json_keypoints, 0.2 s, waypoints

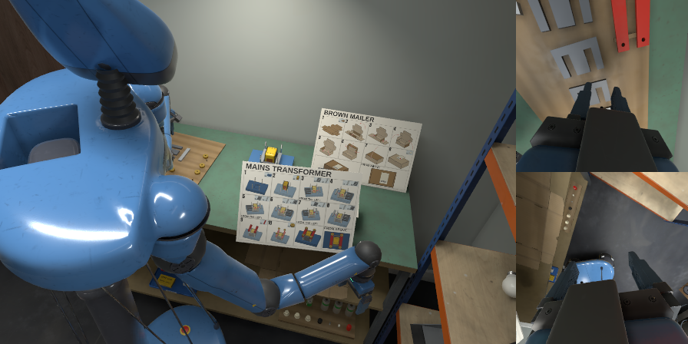R 590 -242 876, 0 0 -100, 0 -100 0, 94. L 207 753 942, 3 9 -100, 90 42 6, 38. Base. Camera 34 -693 1936, 31 69 -65, 92 -38 4
{"right": {"points": [590.2, -241.9, 996.2, 590.1, -184.9, 876.2, 590.1, -298.9, 876.1]}, "left": {"points": [204.1, 742.5, 1061.3, 233.6, 765.4, 943.6, 181.0, 740.7, 940.0]}, "base": [0.0, 0.0, 0.000]}

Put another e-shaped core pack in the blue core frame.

{"right": {"points": [590.3, -241.7, 996.2, 590.2, -184.8, 876.1, 590.2, -298.8, 876.2]}, "left": {"points": [152.7, 777.7, 1053.4, 178.4, 798.9, 934.5, 129.7, 766.9, 932.5]}}
